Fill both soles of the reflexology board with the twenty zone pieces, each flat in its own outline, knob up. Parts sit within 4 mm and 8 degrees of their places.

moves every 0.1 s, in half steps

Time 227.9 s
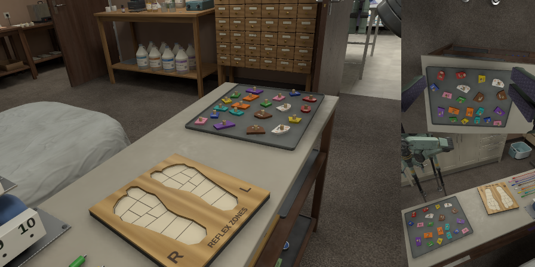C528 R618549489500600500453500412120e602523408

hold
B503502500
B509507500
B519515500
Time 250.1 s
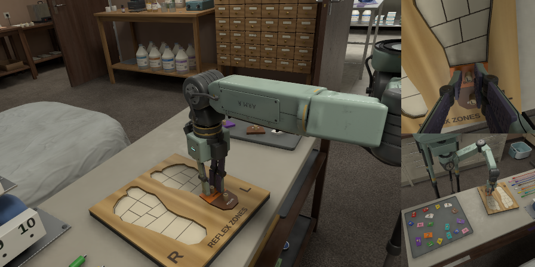C528 R497615395500600500581500558020e564549334

hold
hold
R500496500
R500488500
R503474509500500500504
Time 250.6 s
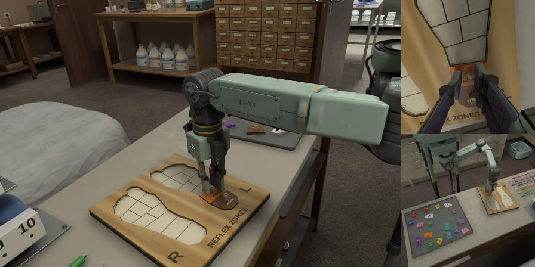C528 R498614395500600500581500558019e564549334

R509460523500504500500
R515462546500508500500
R523478573500512500500
R532494595501516498500
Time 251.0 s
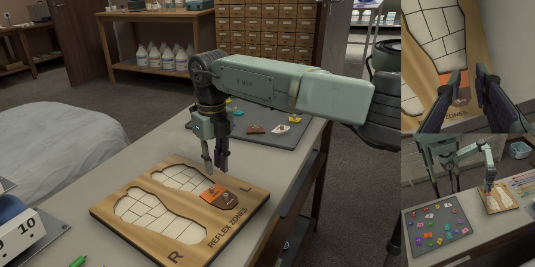C528 R501607407500600500585500552024e561545337

R538498608500518500500
R539500616500518500500
R540500622500520500500
R539500621501520498500
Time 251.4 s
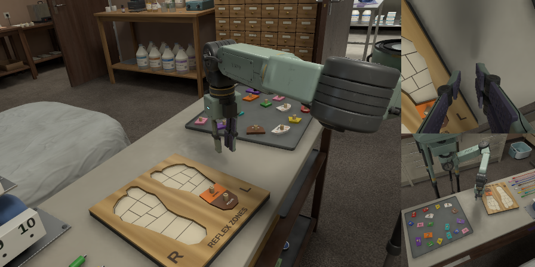C528 R509607433500600499592501539024e548542348

R542500620501520498500
R539500616500518500500
R540500619502520501500
R540500619503520499500
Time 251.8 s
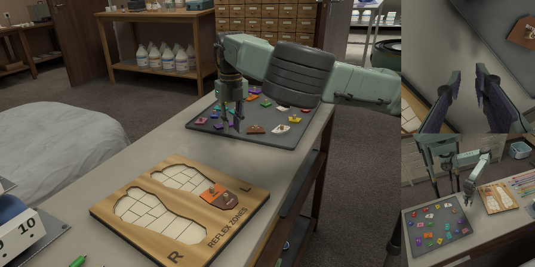C528 R518607458500600499597500526023e535540367

R538500618503520499500
R538500618500518500500
R540500619500520500500
R540500619503520499500
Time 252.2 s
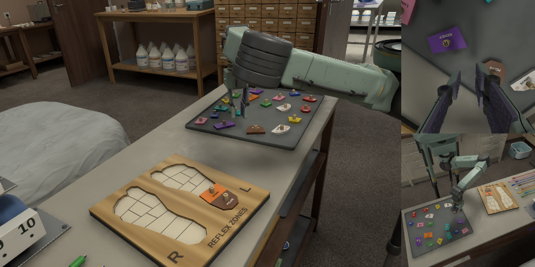C528 R526607484500600499599500511024e525539391

R540500619503520499500
R539500616502518501500
R539500616502518501500
R538500618502520501500
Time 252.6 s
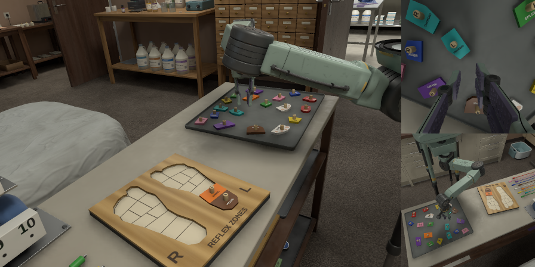C528 R534607509500600499600500497023e522540417

R538500618502520501500
R538500615502520501500
R540500619503520499500
R539502621503520499500
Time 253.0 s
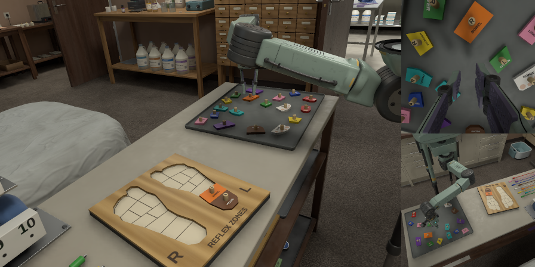C528 R543607535501600499598499483024e527544443

R535500618502518501500
R537502617502518501500
R536508614502520501500
R531516601502518501500
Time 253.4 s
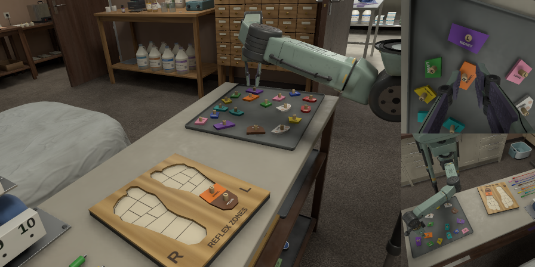C528 R551608559501600499595499469024e540549467

R526524583502514501500
R517526560502510501500
R506518533
R498508513
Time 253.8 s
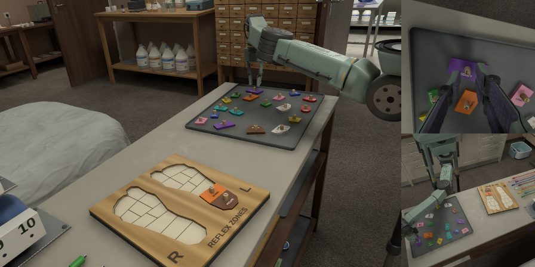C528 R554612571500600499593499463024e552554480

hold
hold
hold
R498500499
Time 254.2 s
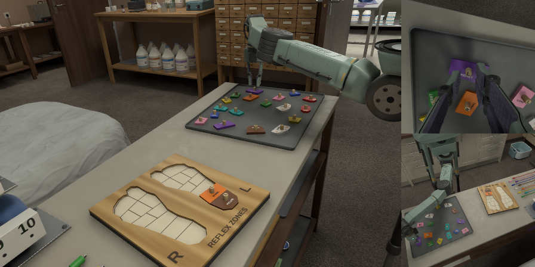C528 R554612571500600499593500463024e552554481

R498504499
R498510499
R500518500
R500522500
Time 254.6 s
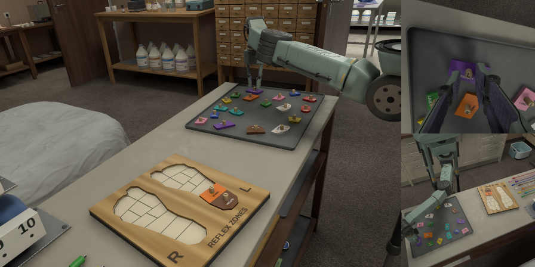C528 R554615571500600500593500463024e552555480

R500520500
R500514500
R500508500502502501476
R500504500
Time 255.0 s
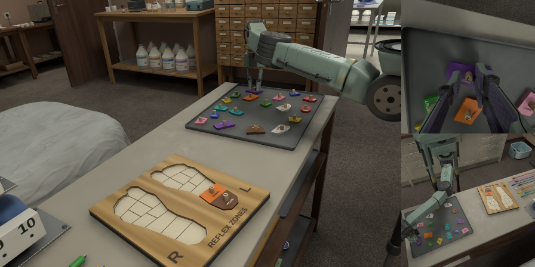C528 R554618570500600500593500463019e551556480

R500500500500500500500
R500500500
hold
hold
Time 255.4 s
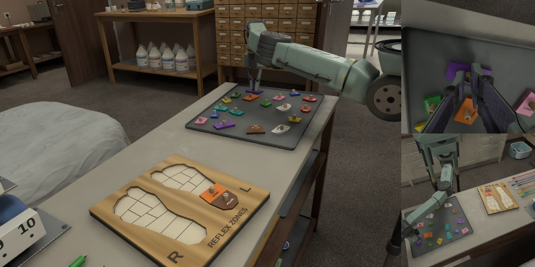C528 R554618570500600500593500463009e551556480

R500496500
R500486500
R497468493500498500500
R494446481500494500500
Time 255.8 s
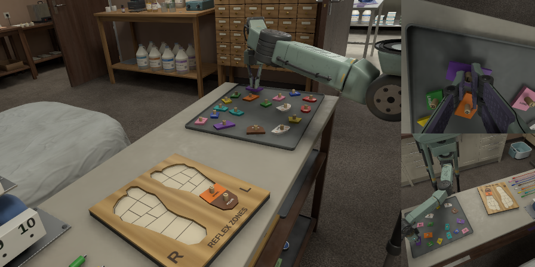C528 R554613570500600500593500464009e551555480

R484440460500490500500
R473454433500484500500
R464472410498476499500
R458488394499472497500
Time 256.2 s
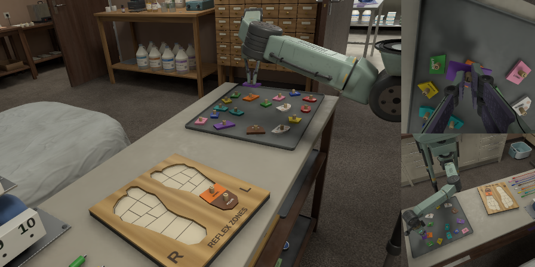C528 R548604554499600501597501477009e540547467

R457498389499472497500
R455502385498470499500
R457502386497470498500
R456500383497470498500
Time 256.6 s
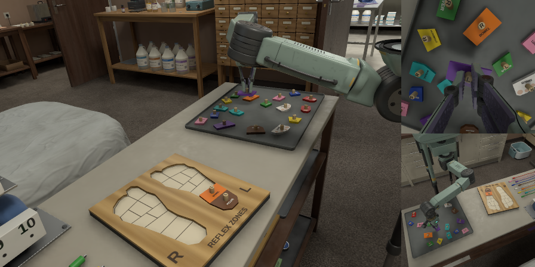C528 R539604530500600501600500499009e528542442

R457500386498470499500
R453502384498470499500
R456500388498470499500
R455500385498470499500
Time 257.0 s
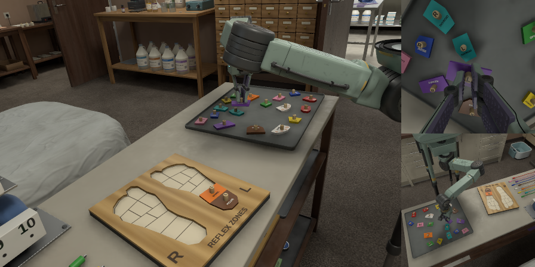C528 R530604505500600501598500521009e523539418

R456500383498470499500e492516383
R455500385498470499500e496532386
R453502384498470499500e509520383
R453502384498470499500e523504388
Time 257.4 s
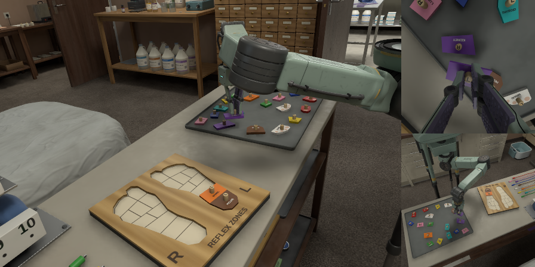C528 R520604480500600501591500542009e523542392

R457500386498470499500e532500393
R456500388498470499500e538500395
R453500384499470502500e543502401
R457500386499470502500
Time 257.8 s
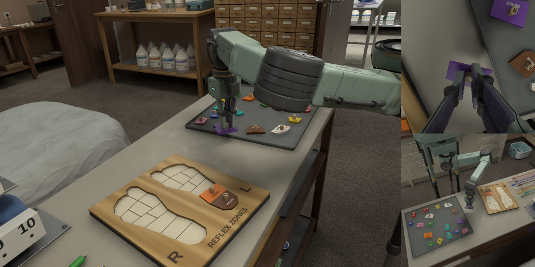C528 R511604455500600501579500561009e532543370

R455500385498470499500
R457500389498470499500
R455500385498470499500
R457500386500470500500
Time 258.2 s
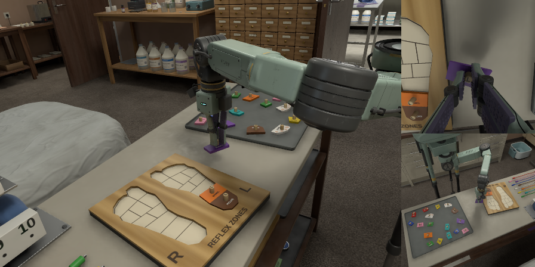C528 R502604430500600501564499577009e544544352

R457502389500472500500
R458504391497472501500
R461508401497474501500
R469514421499480502500
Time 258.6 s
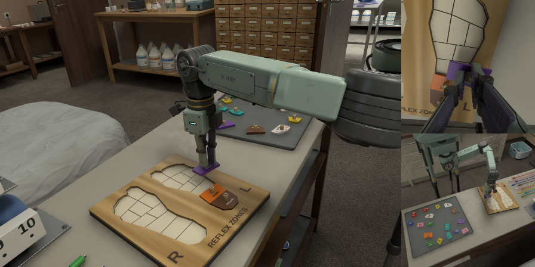C528 R494606408500600500547499588009e554545342

R478514447499486502500
R489510470500492500500
R495506489
hold
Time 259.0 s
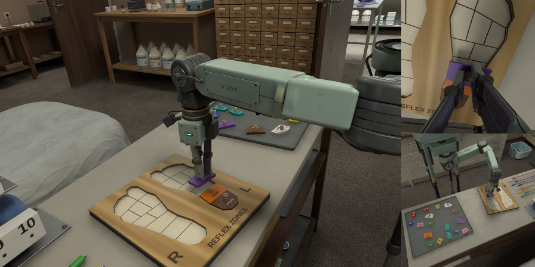C528 R492608402500600501543499590009e557547340

hold
hold
R502508501499498502500
R502518501500496500500
R500524500
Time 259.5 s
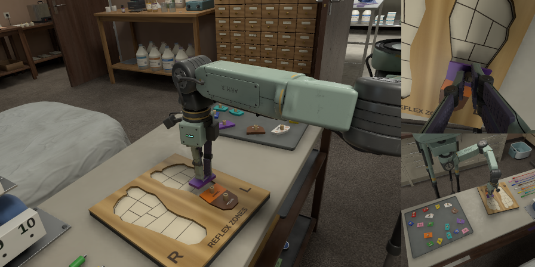C528 R492609403500600500542500591009e557547339

R500522500
R500520500
R500516500
R500512500
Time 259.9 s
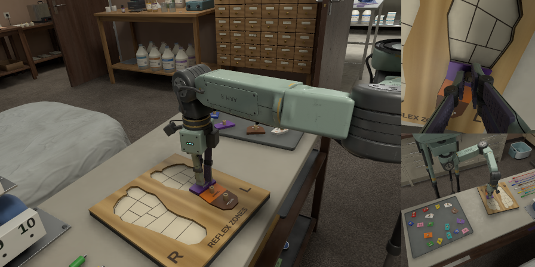C528 R492614403500600500541499591009e556549339

R500508500
R500504500
hold
hold
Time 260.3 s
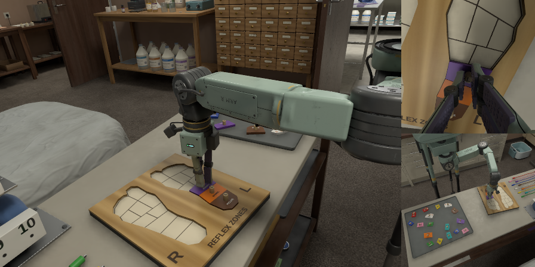C528 R492615403500600500541500591009e556550339

R500502500500500500510
hold
R500500500
hold
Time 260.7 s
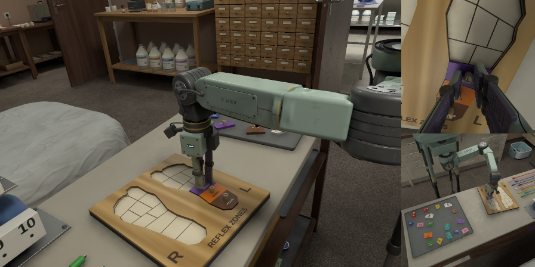C528 R492615403500600500541500591019e556550339

R500494500
R500488500
R507476505500502500504
R514462512500504500500
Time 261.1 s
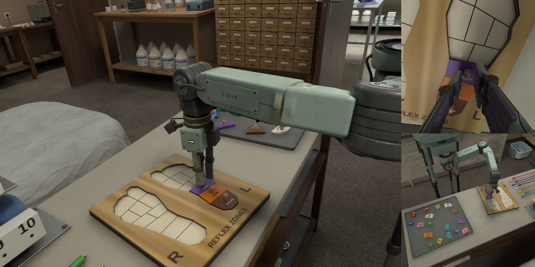C528 R493611403500600500542500591022e557548339

R529462529500508500500
R545476548500514500500
R561492566500520500500
R574498579498524499500
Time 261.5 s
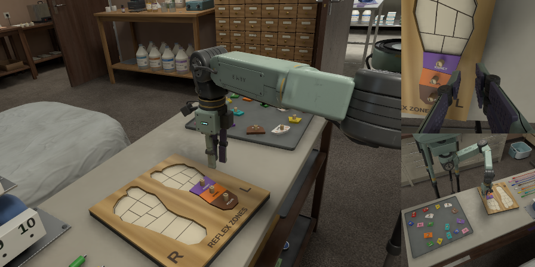C528 R503607415500600500552500585023e556545341

R581500587498526499500
R583500588500528500500e469496527
R582500585501528498500
R585500589501528498500
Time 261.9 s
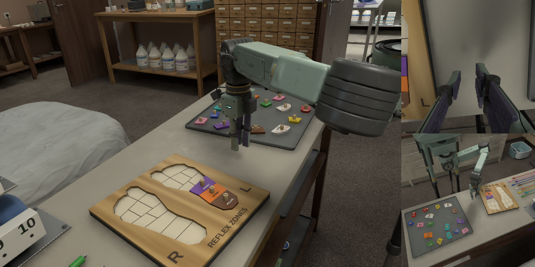C528 R521607433500600499569501573023e550543347

R583500588501526498500
R584500586501526498500
R584500586501526498500
R583500588501526498500
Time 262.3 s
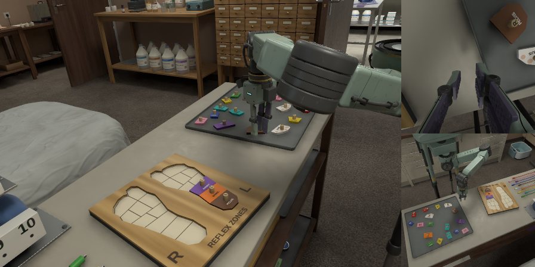C528 R538607452499600499581501558023e539539360

R583500588501528498500e442500596
R585500589501528498500e436524609
R581500587501526498500e445522617
R583500588501526498500
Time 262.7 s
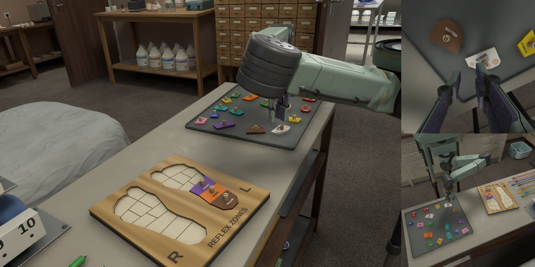C528 R556607471500600499591501541023e527541383

R580504586503526499500
R581508584503526499500
R570516574501522498500
R554522559501518498500
